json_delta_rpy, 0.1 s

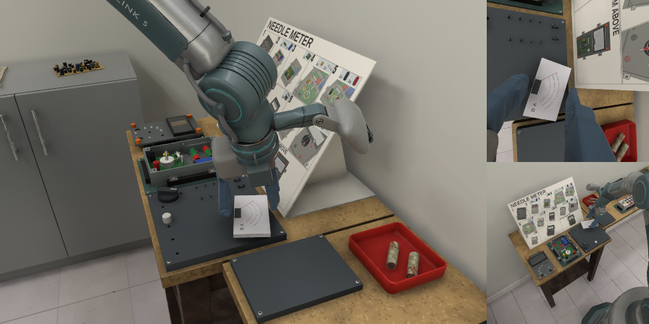R 603 -336 46, 33 20 -92, 83 -53 19, 64. Base. Camera 282 -766 431, 46 73 -50, 84 -55 -3

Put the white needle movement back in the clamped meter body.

{"arm": {"position": {"x": -0.2, "y": -0.6, "z": -0.3}, "rotation": {"roll": 0.0, "pitch": 0.0, "yaw": -0.3}}}
